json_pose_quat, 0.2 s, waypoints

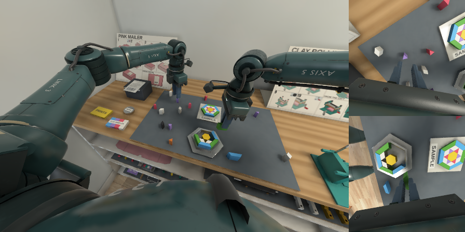R 435 -55 97, 0 -1 -100, 98 20 0, 11. L 587 181 74, 1 -2 -100, -66 -75 1, 26. Base. Camera 106 27 417, 67 23 -70, 33 -95 0
{"right": {"position": [0.435, -0.055, 0.097], "rotation": [0.004, 0.634, 0.773, -0.005], "gripper": 0.011}, "left": {"position": [0.587, 0.181, 0.074], "rotation": [0.008, 0.936, -0.351, 0.007], "gripper": 0.026}, "base": [0.000, 0.000, 0.000]}

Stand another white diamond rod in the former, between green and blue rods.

{"right": {"position": [0.425, -0.002, 0.091], "rotation": [0.003, 0.702, 0.712, -0.003], "gripper": 0.010}, "left": {"position": [0.652, 0.239, 0.065], "rotation": [0.003, 0.924, -0.381, 0.015]}}
